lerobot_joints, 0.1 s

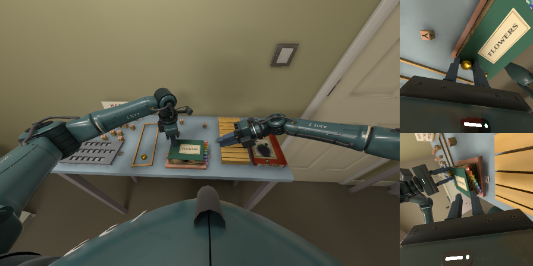R joints 78 47 -103 93 -31 40 3, 464 -66 956, -2 87 -49, -1 -49 -87, 20. L joints 68 32 -75 90 -108 94 165, 490 140 923, -1 1 -100, -94 -34 0, 31. Torso joints 442. Base. Head 3 46. Camera 110 4 1371, 70 3 -72, 5 -100 0
{"right_j1.pos": 78.5, "right_j2.pos": 47.2, "right_j3.pos": -103.0, "right_j4.pos": 93.0, "right_j5.pos": -30.9, "right_j6.pos": 39.7, "right_j7.pos": 3.4, "right_grip.pos": 18, "left_j1.pos": 68.3, "left_j2.pos": 31.7, "left_j3.pos": -75.0, "left_j4.pos": 90.3, "left_j5.pos": -108.2, "left_j6.pos": 93.8, "left_j7.pos": 165.3, "left_grip.pos": 29, "t1.pos": 441.7, "forward.pos": 0.0, "left.pos": 0.0, "turn_left.pos": 0.0, "pan.pos": 2.9, "tilt.pos": 45.9}

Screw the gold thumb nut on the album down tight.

{"right_j1.pos": 78.5, "right_j2.pos": 47.2, "right_j3.pos": -103.0, "right_j4.pos": 93.0, "right_j5.pos": -30.9, "right_j6.pos": 39.7, "right_j7.pos": 3.4, "right_grip.pos": 18, "left_j1.pos": 68.4, "left_j2.pos": 31.7, "left_j3.pos": -75.1, "left_j4.pos": 90.3, "left_j5.pos": -108.2, "left_j6.pos": 93.7, "left_j7.pos": 164.3, "left_grip.pos": 16, "t1.pos": 441.7, "forward.pos": 0.0, "left.pos": 0.0, "turn_left.pos": 0.0, "pan.pos": 2.8, "tilt.pos": 45.9}
